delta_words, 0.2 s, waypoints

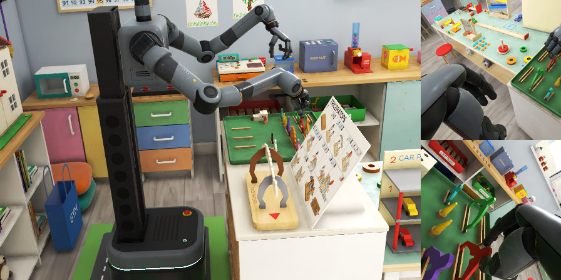R 352 727 1897, 30 95 8, 28 -17 95, 8, tips 17 29 123, 25 63 125, 6 44 75, -13 40 67. L 295 559 2235, -22 94 -25, -92 -12 37, 42, tips 17 -17 124, 26 -76 125, 6 -76 124, -13 -40 66. Base. Camera 814, -2 40 92, 100 6 0

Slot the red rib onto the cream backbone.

R right 0 close 5t500503500i500496500m500501500r500500500 L right 0 close 1t500500500i501500500m500500500r500500500 B500500500
